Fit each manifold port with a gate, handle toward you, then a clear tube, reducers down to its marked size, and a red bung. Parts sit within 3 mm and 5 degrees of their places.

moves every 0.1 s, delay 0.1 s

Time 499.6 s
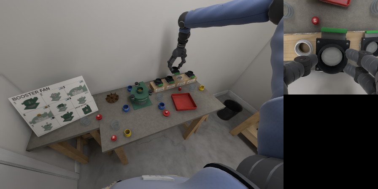C546 R578629452499600499403499474048t500465676i515536678m485535678e623511357

R532515520501495499500e496523509
R526520515501496499500e497529510
R520523511501497499500
R513524507501498499500
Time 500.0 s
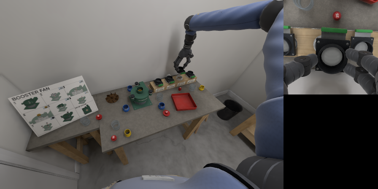C546 R594637462500600499406499466048t500465676i515536678m485535678e622520360

R507522504501498500500
R503518501e498520506
R501514499e500522505
R500507499e500519504
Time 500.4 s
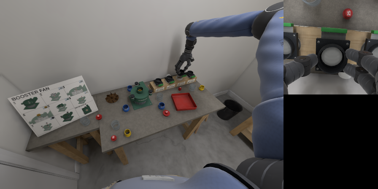C546 R597646463500600499407499464048t500465676i515536678m485535678e622525361

Re497511504
hold
hold
hold
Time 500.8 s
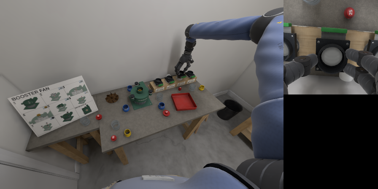C546 R597649464500600500407500464048t500465676i515536678m485535678e623528361

hold
R499500498
R499502498
R499503498
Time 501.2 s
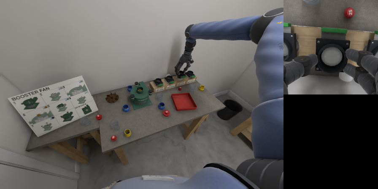C546 R597649464500600500407500464048t500465676i515536678m485535678e623529361

R499503498
R499503498
R500503498
R500503498
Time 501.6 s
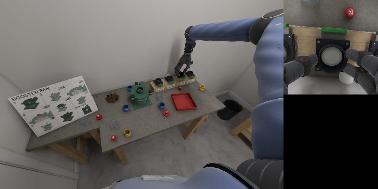C546 R597651463500600500407500464048t500465676i515536678m485535678e623530361

R499504498
R499504499
R499503499
R499503499
